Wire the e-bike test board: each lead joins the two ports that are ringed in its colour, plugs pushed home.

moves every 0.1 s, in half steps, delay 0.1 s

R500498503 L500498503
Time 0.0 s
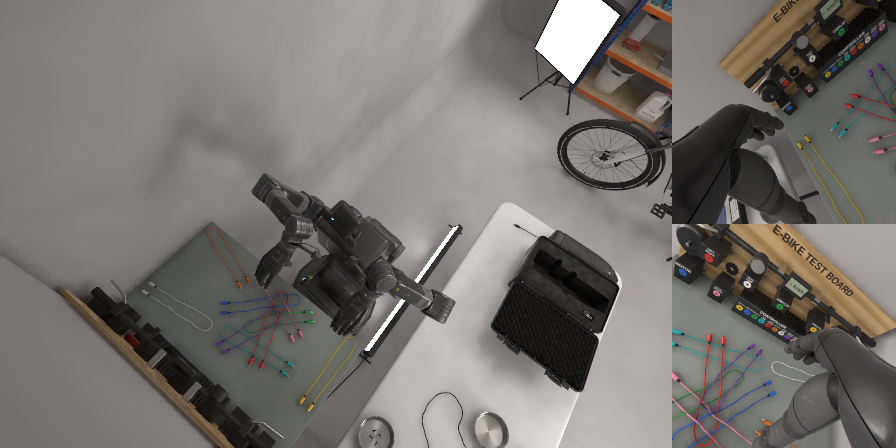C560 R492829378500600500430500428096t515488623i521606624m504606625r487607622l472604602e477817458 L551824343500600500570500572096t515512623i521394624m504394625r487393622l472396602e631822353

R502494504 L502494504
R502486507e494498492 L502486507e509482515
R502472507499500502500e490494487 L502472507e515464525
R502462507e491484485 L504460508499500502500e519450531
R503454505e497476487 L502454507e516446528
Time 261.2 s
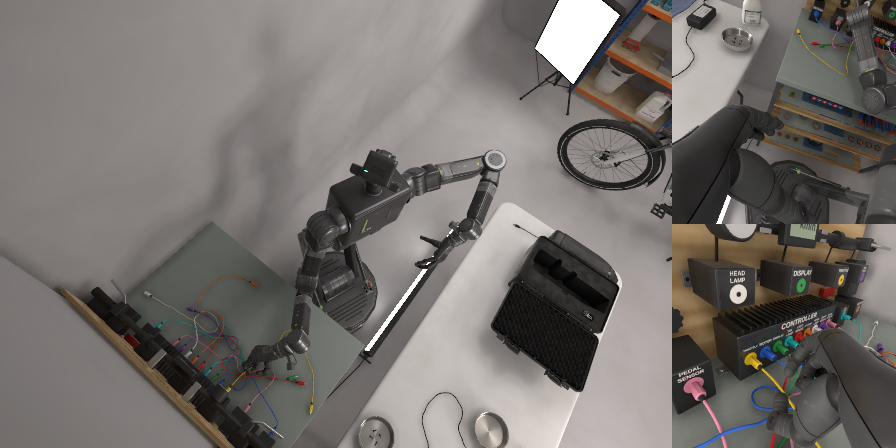C560 R474905307470579446405471510010t517529607i518564608m507544574r490541565l479539559e521903402 L636864424432566531518473595096t515512623i521394624m504394625r487393622l472396602e704810503

R531496501502438490500e446500563
R529500500502440490500e446496554
R526500499503440492500
R526502499506442493500
R525502497506444493500
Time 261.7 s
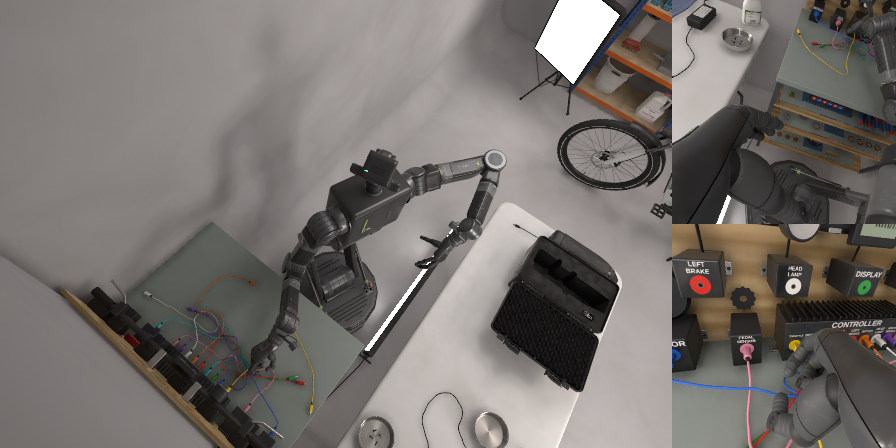C560 R483905307507581442411478459010t517529607i518564608m507544574r490541565l479539559e507903417 L636864424432566531518473595096t515512623i521394624m504394625r487393622l472396602e704810503

R525504497506444493500
R525504497506444493500
R525506497508444494500
R524508495508444494500
R523510493509444496500
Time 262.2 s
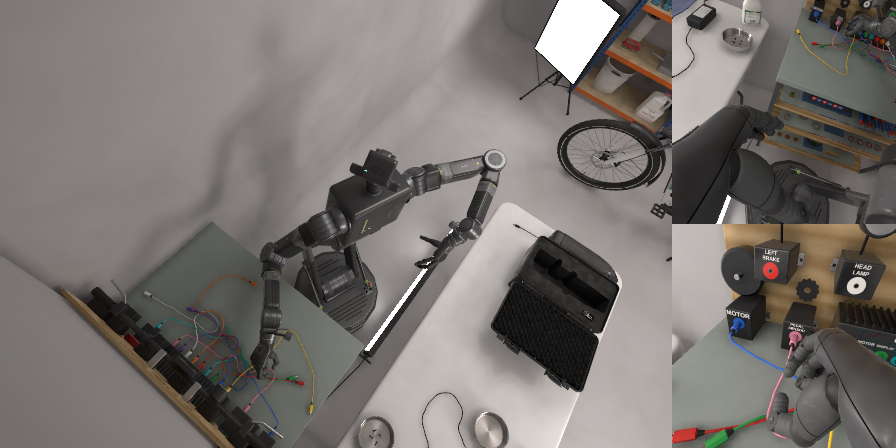C560 R491906307536583457441485421010t517529607i518564608m507544574r490541565l479539559e485893423 L636864425432566531518473595096t515512623i521394624m504394625r487393622l472396602e704810503

R523512493509444496500
R523514493510444498500
R524514495510442498500
R523516493509442500500
R523520493509444500500
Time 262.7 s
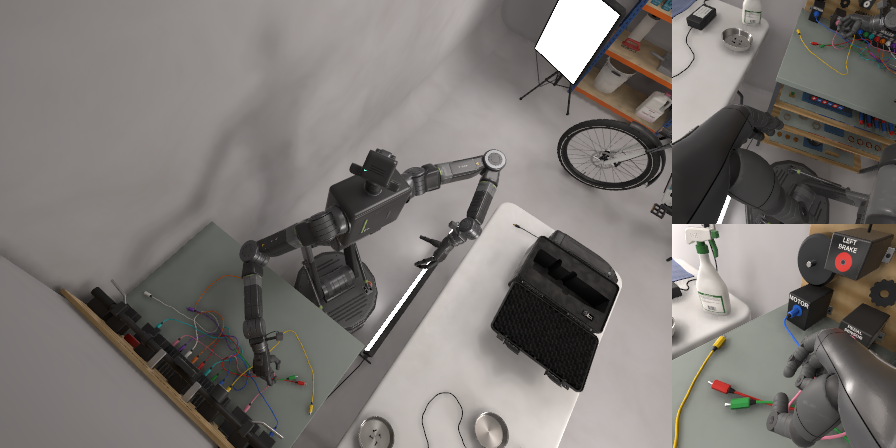C560 R497910307552584487486494401010t517529607i518564608m507544574r490541565l479539559e467876416 L636864424432566531517473595096t515512623i521394624m504394625r487393622l472396602e704810503

R522522494507448501500
R520524495507450501500
R516524497505460502500
R510524498503476501500
R506518499
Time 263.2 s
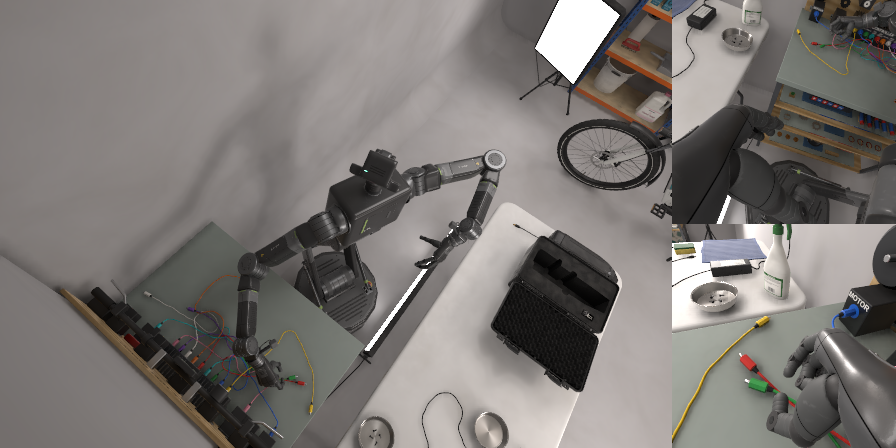C560 R501916307551585514527500404010t517529607i518564608m507544574r490541566l479539559e467871401 L636864424432566531517473595096t515512623i521394624m504394625r487393622l472396602e704810503

R503508501
hold
hold
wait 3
R504500498
hold
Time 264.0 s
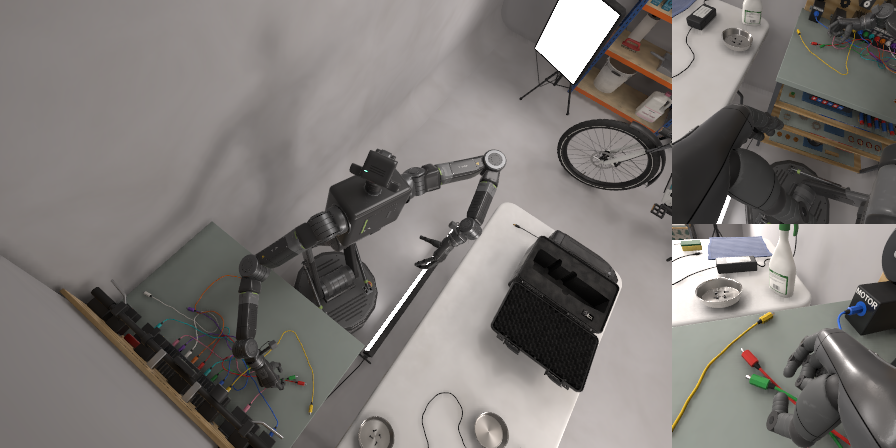C560 R502918307551585515529500404010t517529607i518564608m507544574r490541565l479539559e468872399 L636864424432566531518473595096t515512623i521394624m504394625r487393622l472396602e704810503

hold
hold
R515504500499500503500t500501499i500498499
R530512499498502505500t501506497i501493497m500500498r500500499l500500499
R541522498498506510500t500501499i500498499m499500500r500500501l500499500
R541526498498510514500t501506498i501494498m500500498r500500499l500500499
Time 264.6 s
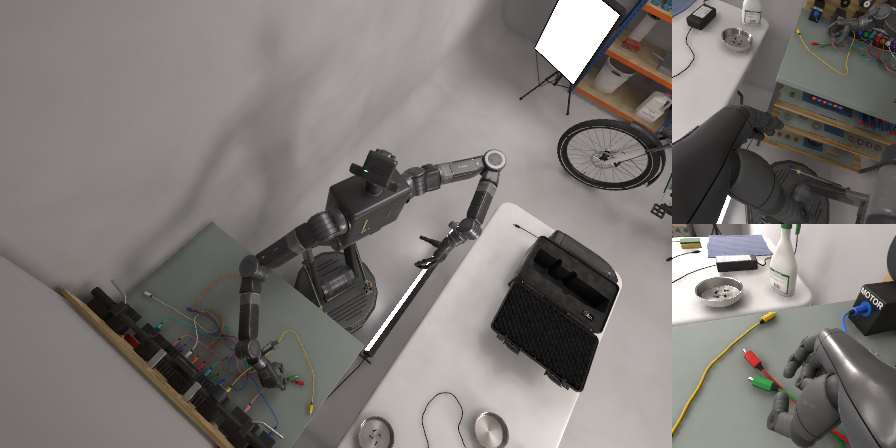C560 R504920307550586514529500404007t517531606i518562607m507544574r490541565l479539559e469872399 L636864424432566531518473595096t515512623i521394624m504394625r487393622l472396602e704810503

R535530499497508512500t500499502i500503502m500500501r500500501l500500501
R522530499498506510500
R511526499i499504502
R504518500i499501500
R502508499498500501500t500499500
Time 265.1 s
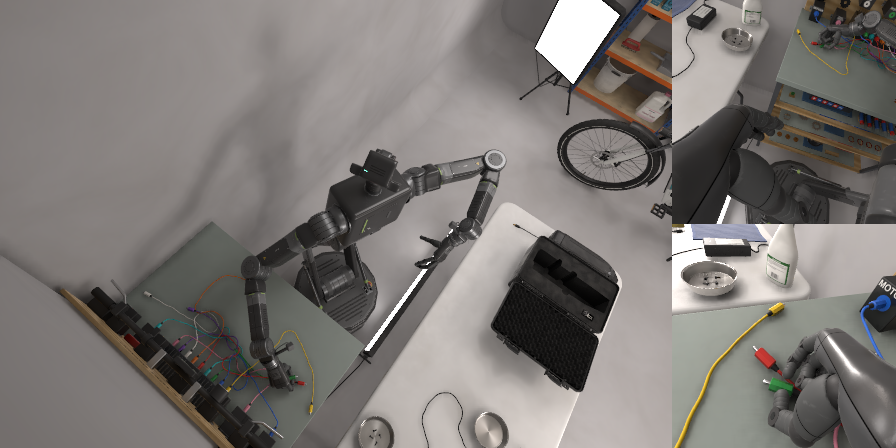C560 R511927306542590510523501403005t518532606i518562608m506544574r490541566l478539560e470874400 L636864424432566531518473595096t515512623i521394624m504394625r487393622l472396602e704810503

hold
hold
hold
Rt500501500i500499500
Rt500505500i501495500
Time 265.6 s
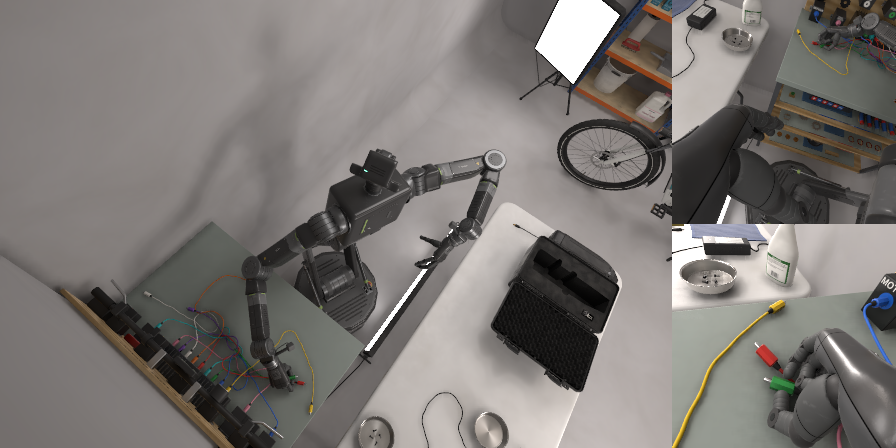C560 R511929306542590510523500403006t518532606i518562608m506544574r490541566l478539560e471875400 L636864424432566531518473595096t515512623i521394624m504394625r487393622l472396602e704810503

hold
Ri501495500
Rt501507496i501492496m500500499r500500499l501500499
Rt503519487i504481487m500500497r500500497l501500497
Rt504529477i506473477
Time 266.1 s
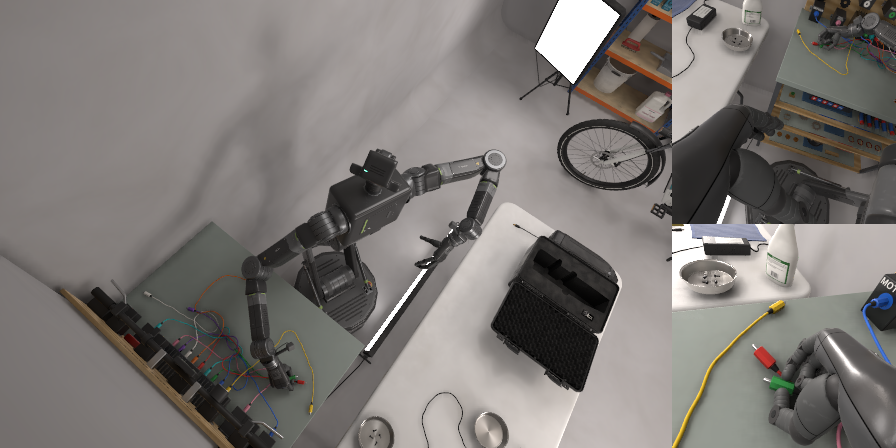C560 R511928306542590510523500403002t518535607i518559609m506544574r490541566l478539560e471875400 L636864424432566531518473595096t515512623i521394624m504394625r487393622l472396602e704810503

Rt504531475i507472475m500500497r500500497l501500497
Rt504529478i507473478m500500497r500500497l501500497
Rt503525481i506475481m500500497
Rt502522485i505477485m500500497r500500497l500500498
Rt501519488i504481488m500500497r500501497l500500498
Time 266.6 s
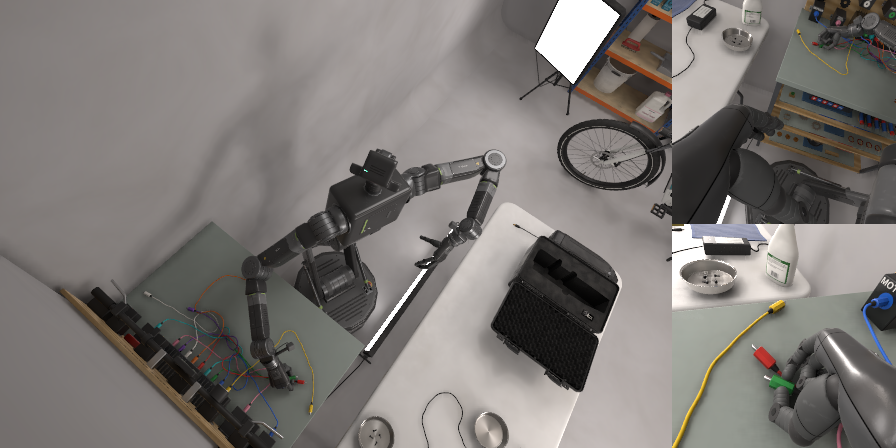C560 R511928306542590510523500403001t519535607i518559608m507544569r490540561l479539555e471875400 L636864424432566531518473595096t515512623i521394624m504394625r487393622l472396602e704810503

Rt501517490i504483490m500500497l500500498
R500494500t501517489m500500497r500501497l500501498
R501482497m500500497l500501498
R499472494500506500500r500501498
R497470488498518501500m500501498l500501499
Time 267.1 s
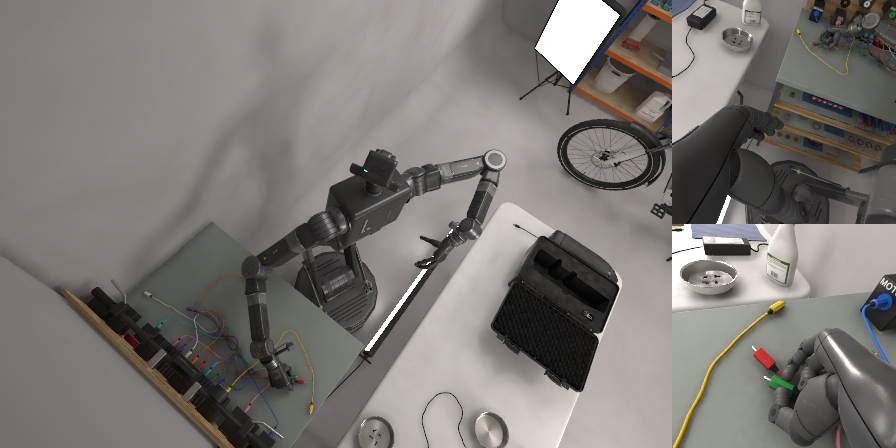C560 R511927306542590510523500403001t519535607i518559609m507544564r490541557l479540552e470874400 L636864424432566531518473595096t515512623i521394624m504394625r487393622l472396602e704810503

R495478485500530500500
R494484483500536500500r499501499l500501500e493494508
R494490483500538500500
R494494483500538500500
R494498483500538500500
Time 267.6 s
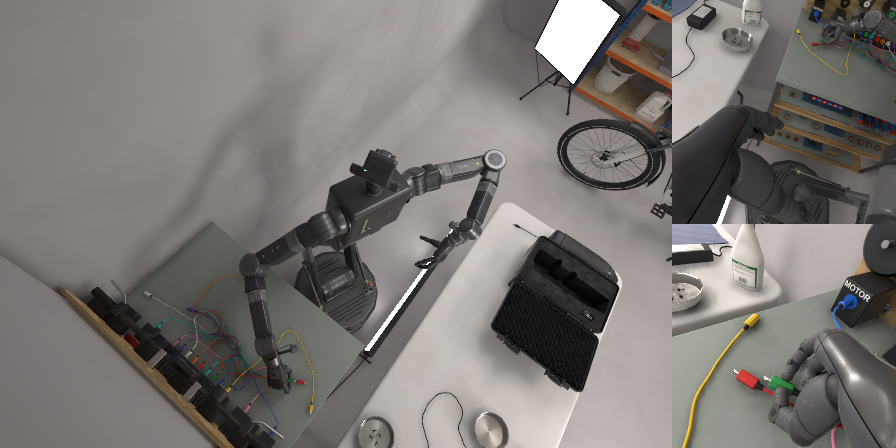C560 R509922302543590499498500400002t519535607i518559609m507545563r490543556l478541551e468873402 L636864424432566531518473595096t515512623i521394624m504394625r487393622l472396602e704810503

R496498482500538500500
R496498482500538500500
R494500483500538500500
R494502483500538500500
R494504483500538500500
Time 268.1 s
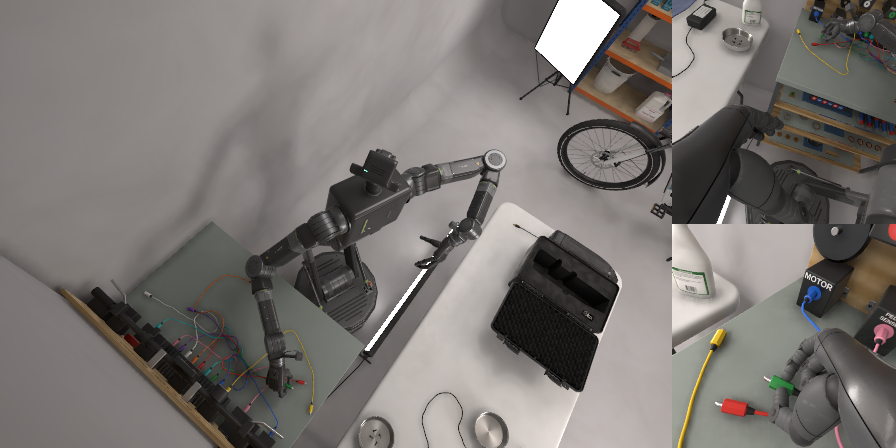C560 R508922297541590485466500406002t519535607i518559609m507545563r490543556l478541551e475881403 L636864424432566531518473595096t515512623i521394624m504394625r487393622l472396602e704810503

R496508482498538501500
R497510484498538501500
R498514486500536500500
R496518486500532500500
R497522488501524502500
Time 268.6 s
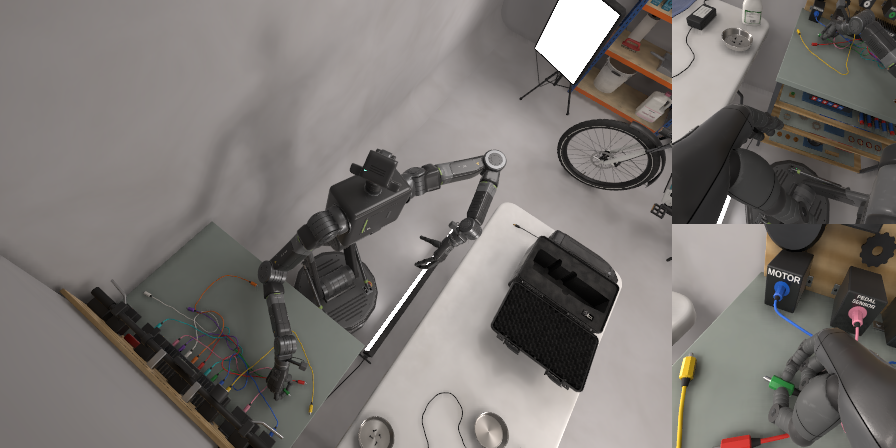C560 R506925292534590472437500422002t519535607i518559609m507545563r490543556l478541551e486890402 L636864424432566531518473595096t515512623i521394624m504394625r487393622l472396602e704810503

R499522494501512502500
R499516498
hold
Rt501520487i504480487
Rt502523484i505477484
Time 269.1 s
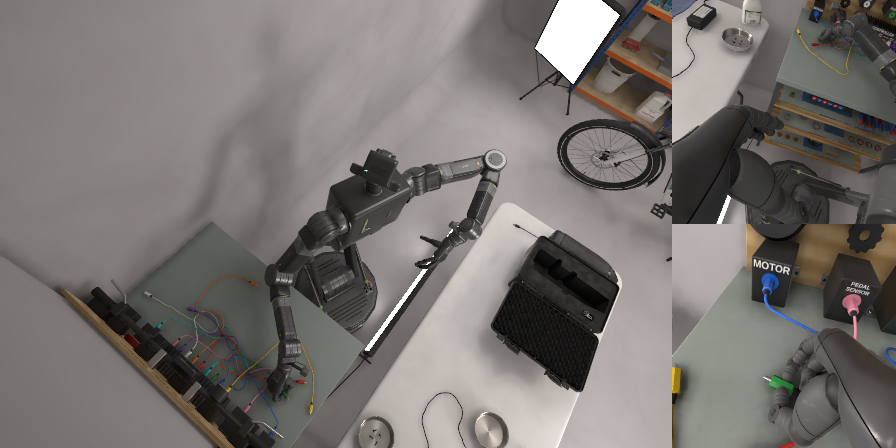C560 R505929291530590468429499430002t519535607i518559609m507545563r490543556l478541551e492893401 L636864425432566531518473595096t515512623i521394624m504394625r487393622l472396602e704810503

Rt502526481i506475481
Rt503529478i506473478
Rt501518489i503483489
Rt500502499i500498499
Rt500499500i500501500
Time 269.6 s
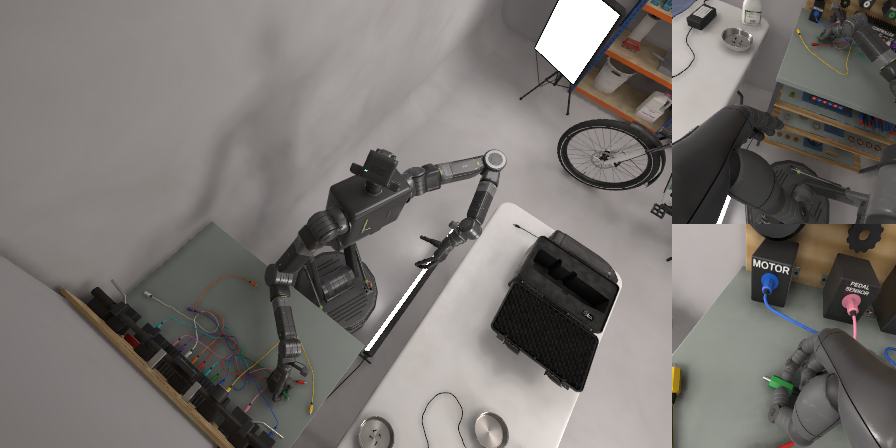C560 R505929291530590468429499430002t519535607i519559609m507545563r490543556l478541551e492893401 L636864425432566531518473595096t515512623i521394624m504394625r487393622l472396602e704810503

Rt500498500i500502500
Rt500497500i500503500
Rt500497500i500503500
Rt499492501i499507500m500499504r500498502l501499502
Rt499494501m500498507r500498506l501497503
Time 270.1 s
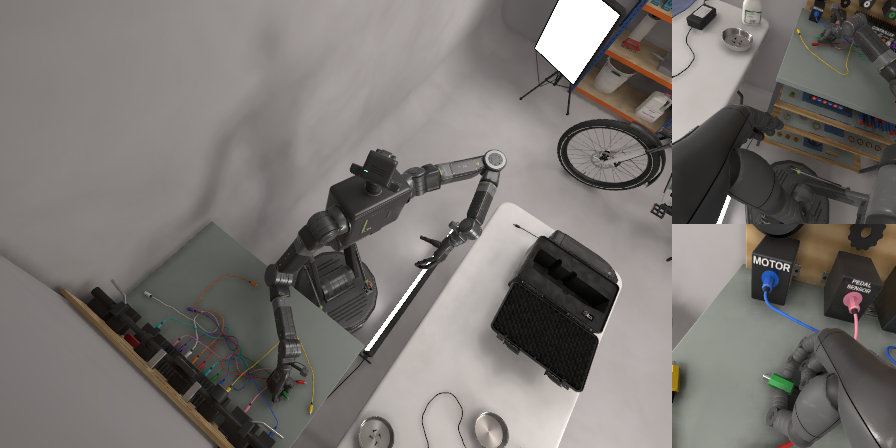C560 R505929291530590469429500430007t519531607i518562609m507545563r490543556l478541551e492893401 L636864424432566531518473595096t515512623i521394624m504394625r487393622l472396602e704810503

Rt498497499i499504499m500499509r500500505l501498505
Rr500500503l500499503
R500494500t499500499m500501504r500500502l500500502
R500486500m500500503r500500502l500500502
R500476504r500500502e487494500
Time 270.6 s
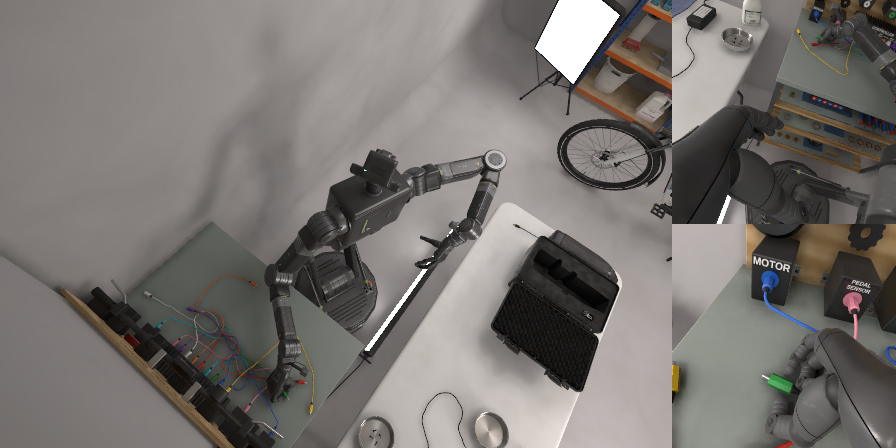C560 R505929291530590469429500430013t517527606i517568608m507544573r490541562l478539556e492893401 L636864424432566531518473595096t515512623i521394624m504394625r487393622l472396602e704810503

R497466512r500500502l501500502e481492507
R491458524r500500502l501500502e477492517
R486454537r500500502e474492530
R487462539e475494532
R491478524r500499501l500500501
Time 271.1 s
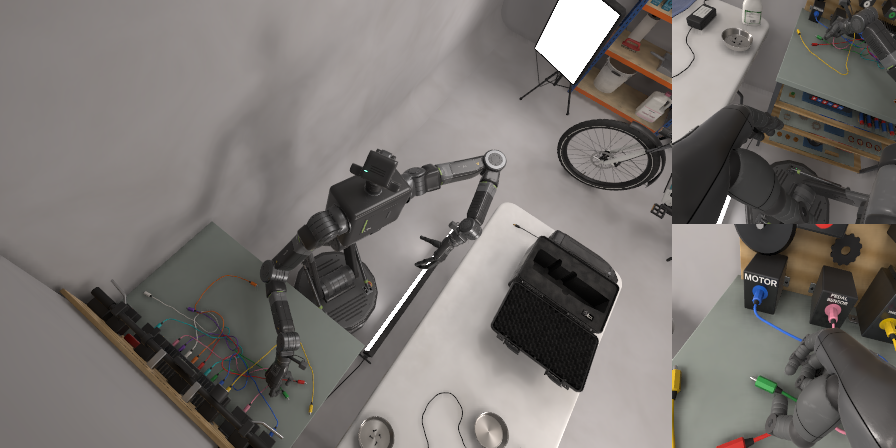C560 R503920297530590469429499430014t517527606i517568608m507543574r490541565l479539559e487891404 L636864424432566531518473595096t515512623i521394624m504394625r487393622l472396602e704810503

R499492507
hold
hold
hold
hold
R504484503499488498500
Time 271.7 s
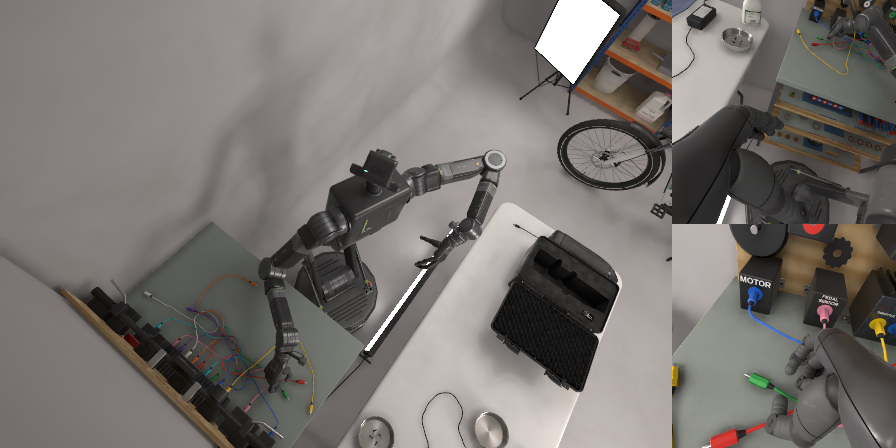C560 R502918298530590469429500430014t517527606i517568608m507543574r490540566l478539560e485891406 L636864424432566531518473595096t515512623i521394624m504394625r487393622l472396602e704810503

R507470506496476497500t500506498i501494498m500500499r500500499l501500499
R513468509496468495500t500502500i500498500m499500500r500500501l501500500
R519478513497464495500t500505498i500495498m500500499r500500499l500500499
R520486515497462495500t501511496i502490496m500500497r500500497l500501498
R523494516497462495500t500499500i500499500m500501500r501500500l500501500
